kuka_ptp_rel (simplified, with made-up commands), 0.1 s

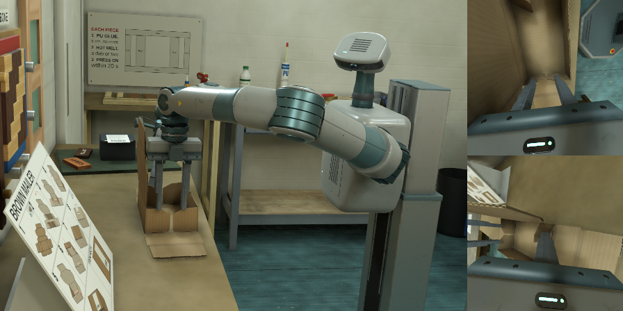R joints 96 30 -94 99 100 -46 65, 660 42 46, 19 65 -74, 9 -76 -64, 0. L joints 119 40 -113 98 110 -84 -31, 613 246 77, 1 0 -100, -99 -11 -1, 50. Torso joints 559. Base. Camera 674 1583 551, -15 -96 -25, -99 14 6

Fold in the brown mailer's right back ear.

R: PTP_REL {A1 0.06, A2 -1.26, A3 -0.30, A4 -1.94, A5 0.82, A6 0.16, A7 -1.01}
L: GRIP(52.5)
